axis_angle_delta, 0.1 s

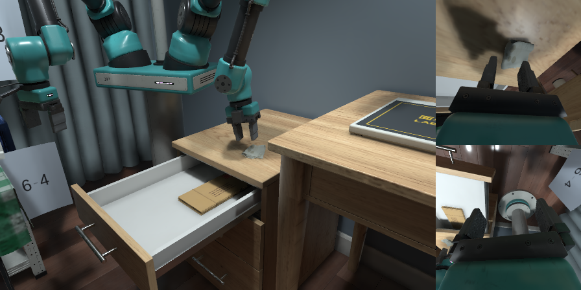R 585 20 751, 0 0 -100, 0 -100 0, 94. L 252 490 657, 0 19 -98, 6 98 19, 41. Camera 1087 785 1011, -83 -39 -40, -42 91 -3

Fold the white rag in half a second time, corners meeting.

right position: 0.0 0.0 0.0
left position: 0.1 0.7 0.4; rotation: -1.00 -0.02 0.01 6.3
